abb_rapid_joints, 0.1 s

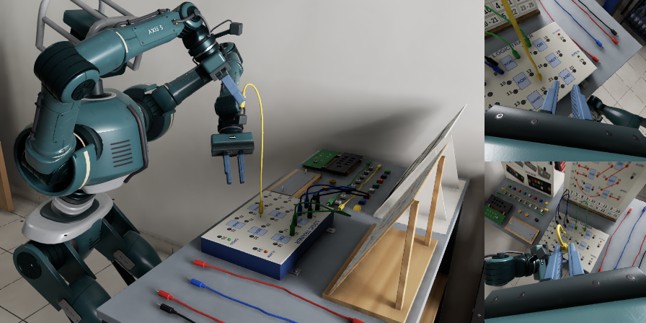R joints 143 27 -97 97 113 -77 47, 435 -27 370, 52 24 -82, 43 -90 0, 11. L joints 128 37 -120 123 100 -32 18, 414 10 145, 29 -58 -76, -90 -43 -2, 22. Torso joints 267. Base. Camera 742 -1000 600, -27 89 -36, 96 30 0
T_ROB_R: MoveAbsJ [142.5,26.6,-96.9,96.7,113.4,-77.4,47.2], vmax, fine, tool0;
T_ROB_R: g_MoveTo 11.4;
T_ROB_L: MoveAbsJ [128.4,36.8,-120.0,123.2,100.4,-31.6,18.0], vmax, fine, tool0;
T_ROB_L: g_MoveTo 22.5;
Set_torso [267.0];
Set_base [0.0,0.0,0.0];

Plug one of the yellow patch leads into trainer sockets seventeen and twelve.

T_ROB_R: MoveAbsJ [142.0,27.1,-97.1,98.1,112.7,-76.6,48.0], vmax, fine, tool0;
T_ROB_R: g_MoveTo 0.0;
Set_base [0.1,0.0,0.0];
